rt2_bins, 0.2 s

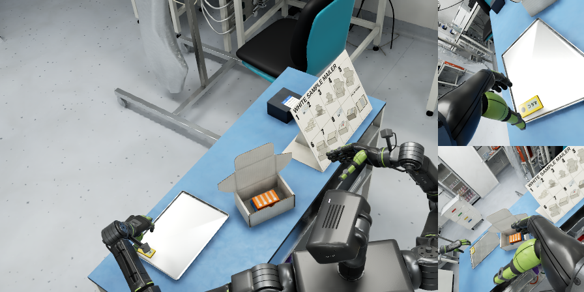R 375 -41 365, -17 89 -42, 97 8 -21, 96, tips 15 -12 123, 21 106 124, 4 106 125, -13 107 122, -28 104 102. L 379 616 87, 10 14 -98, -83 56 -1, 76, tips 15 -1 126, 21 -92 126, 4 -93 125, -13 -94 122, -27 -89 109. Base. Camera -628 259 1593, 68 3 -73, -7 -99 -11

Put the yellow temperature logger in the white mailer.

0 128 128 128 128 128 128 0 128 128 128 128 128 128 128 128 128 128 128 128 128 128 128 130 129 120 128 128 127 85 128 128 128 128 135 128 128 135 128 128 135 128 128 133 128 128 128 128
